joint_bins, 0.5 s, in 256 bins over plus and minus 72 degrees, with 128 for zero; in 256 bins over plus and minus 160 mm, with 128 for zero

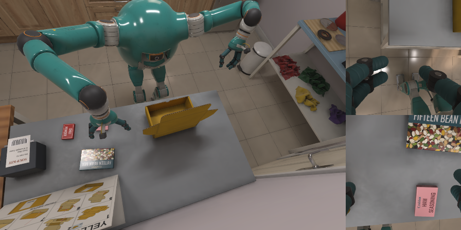R joints 144 83 -101 92 -71 88 -48, 557 -312 130, 11 -1 -99, -10 -100 0, 126, tips 0 -72 145, 12 72 146, -12 71 146. L joints 141 126 -78 132 -59 86 -51, 361 325 167, 30 -26 -92, -8 -97 25, 40, tips 0 29 145, 12 -27 146, -12 -28 146. Torso joints 349. Base. Camera 810 -226 798, -35 26 -90, 31 94 15

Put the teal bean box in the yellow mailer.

115 117 124 83 131 127 103 255 128 120 122 128 135 123 128 137 122 128 128 128 128 128 128 128 80 128 128 128 128 128 128 128 128 128 129 128 128 128
